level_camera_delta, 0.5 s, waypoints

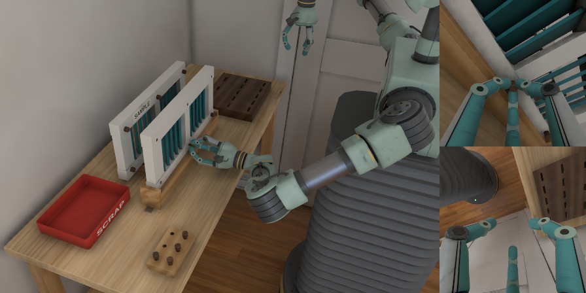R 297 579 1333, 0 100 0, -31 0 95, 62, tips 0 -39 147, 33 19 146, -34 20 147. L -70 811 1045, -93 -5 37, 4 -100 -2, 9, tips 0 14 145, 11 -5 146, -11 -6 146. Base. Camera 847, 1 61 79, 100 -2 0

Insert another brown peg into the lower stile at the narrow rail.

R500500501500500500501t500500500i500501500m500500500 L500500499500500500510t500506500i505498500m497498500 B500500500
